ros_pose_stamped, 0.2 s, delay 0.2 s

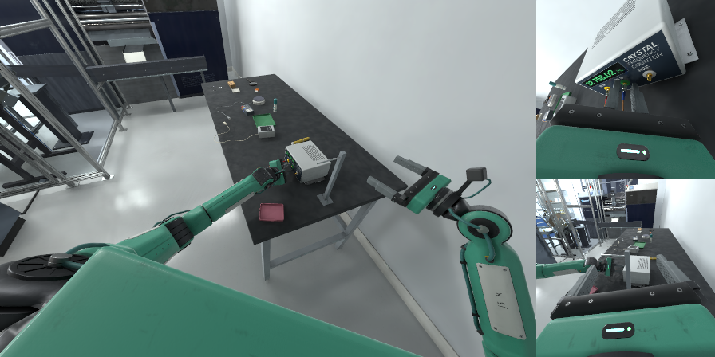R 564 -194 303, 64 77 -7, 77 -63 13, 110. L 775 101 38, 83 -42 -36, -52 -39 -76, 20. Camera 131 22 656, 65 19 -74, 28 -96 0
right_pose: {position: {x: 0.5639, y: -0.1938, z: 0.3028}, orientation: {x: -0.641, y: -0.352, z: -0.634, w: 0.250}}
right_gripper: {position: 0.1100}
left_pose: {position: {x: 0.7751, y: 0.1010, z: 0.0381}, orientation: {x: -0.628, y: 0.535, z: -0.549, w: 0.136}}
left_gripper: {position: 0.0202}

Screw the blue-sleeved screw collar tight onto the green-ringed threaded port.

right_pose: {position: {x: 0.5640, y: -0.1937, z: 0.3028}, orientation: {x: -0.641, y: -0.352, z: -0.634, w: 0.250}}
left_pose: {position: {x: 0.7788, y: 0.1032, z: 0.0400}, orientation: {x: -0.740, y: 0.461, z: -0.484, w: -0.072}}
